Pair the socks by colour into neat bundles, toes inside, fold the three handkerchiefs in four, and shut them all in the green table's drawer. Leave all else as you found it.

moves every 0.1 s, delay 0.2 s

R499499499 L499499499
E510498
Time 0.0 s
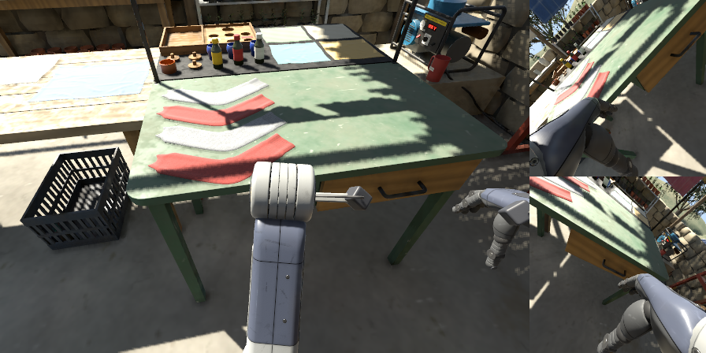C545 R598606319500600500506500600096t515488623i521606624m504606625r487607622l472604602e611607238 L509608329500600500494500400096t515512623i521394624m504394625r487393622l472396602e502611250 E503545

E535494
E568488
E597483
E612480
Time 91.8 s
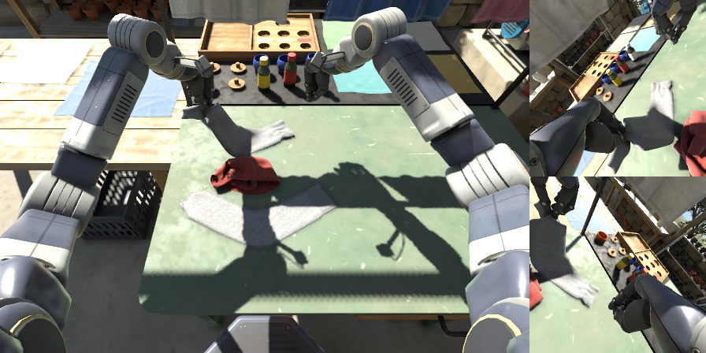C555 R530609389500600500450500587000t512545621i524551626m502552626r488551621l472553609e585584306 L462608383500600499460500409000t515462625i521448626m504449625r488453622l472451609e415595301 E500555

R491506502t499486503i501513503m500511502r499511501l497511502
R488510503t499474503i500522502m499522502r499522502l499521501
R487511504t500473502i501523500m501524501r500522500
R485513504t501482500i498516498m501516499r501513499l502515499
R485514504t502492500m502507498r501507499l502509499
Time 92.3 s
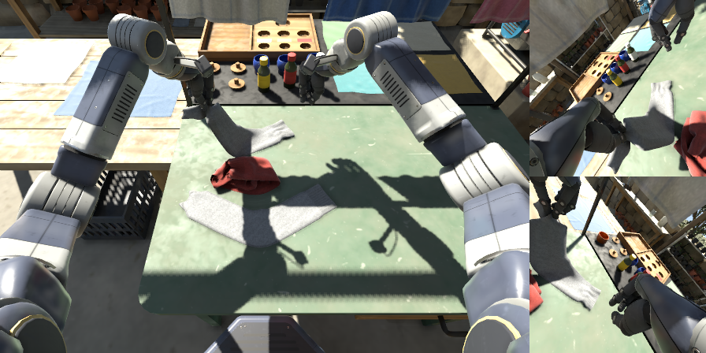C555 R526612390500600500450500587024t511528624i524566628m501567628r487566623l470568611e582585307 L462608383500600499460500409000t515462625i521448626m504449625r488453622l472451609e415595301 E500555

R484516504t502498500i498503499m501501498
R484518504e487501505
R485519504t501501500i499500499
R486520504
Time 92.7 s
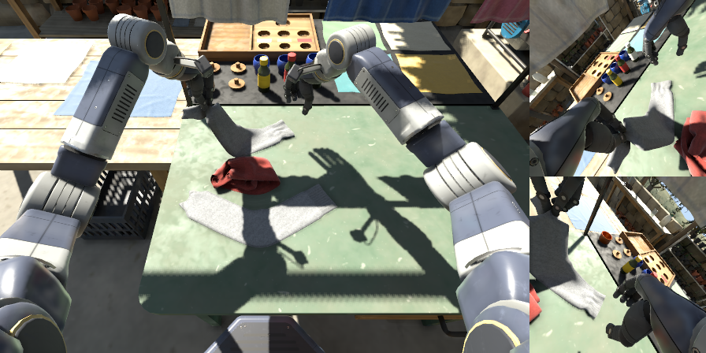C555 R519619392500600500450500587047t513515624i522578626m503577626r488576622l472579610e577586309 L462608383500600499460500408000t515462625i521448626m504449625r488453622l472451609e415595301 E500555

R486521504
R487521504
R488521503t501501501i499499500m501500500
R489521503
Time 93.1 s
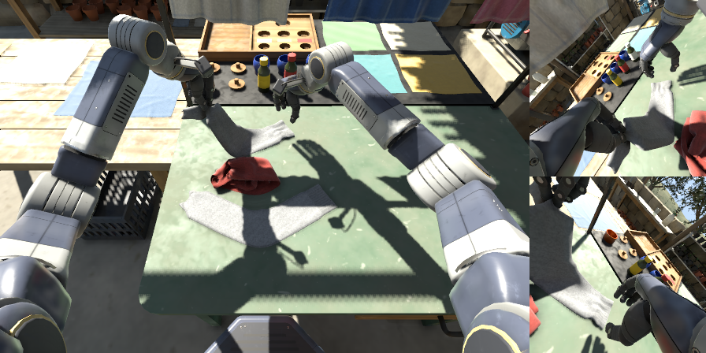C555 R513628394500600500450500587046t514516624i522577625m503577626r488577622l472580610e572588310 L462609383500600499460500409000t515462625i521448626m504449625r488453622l472451609e415595301 E500555

R491521503
R493521501t501500500
R497519500
R499517499
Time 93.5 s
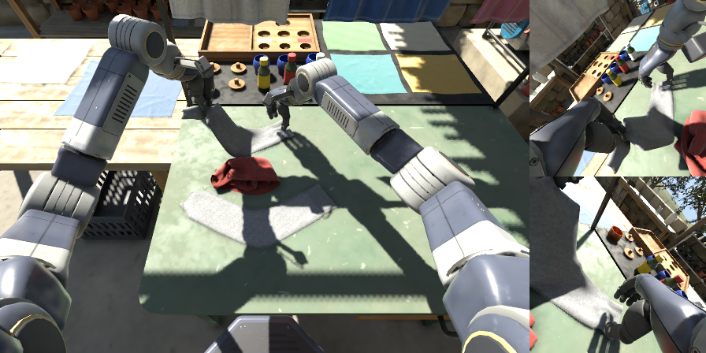C555 R508638396500600500450500587045t514517624i521576625m504577626r488577622l472580610e567591310 L462609383500600499460500408000t515462625i521448626m504449625r488453622l472451609e415595301 E500555

R500515499
R501512499
R501505499
R501502498
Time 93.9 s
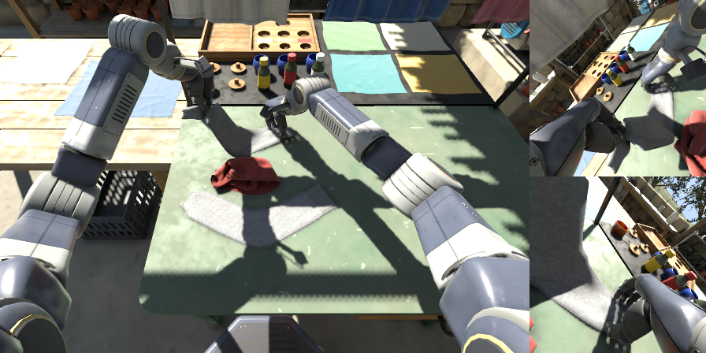C555 R507646397500600500450500587045t515517624i521576625m504577626r488577622l472580610e564594309 L462609383500600499460500409000t515462625i521448626m504449625r488453622l472451609e415595301 E500555

Ri500501500
hold
Ri501501500
hold
Rt500504500i500496500m500496500r500495500l500498500
Rt500505500i500495500m500495500r500494500l500497500
Ri500495500
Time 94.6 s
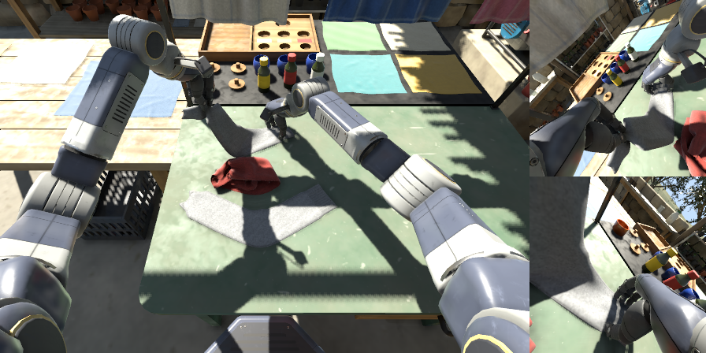C555 R507647397500600501450499587045t515517624i521577625m504577625r488577622l472580610e564594309 L462609383500600499460500409000t515462625i521448626m504449625r488453622l472451609e416595302 E500555

Rt500504500i500495500m500495500r500494500l500497500
Rt500504500i500495500m500495500r500494500l500496500
Rt500504500i500495500m500495500r500494500
Rt500505500i500495500m500495500r500494500l500496500
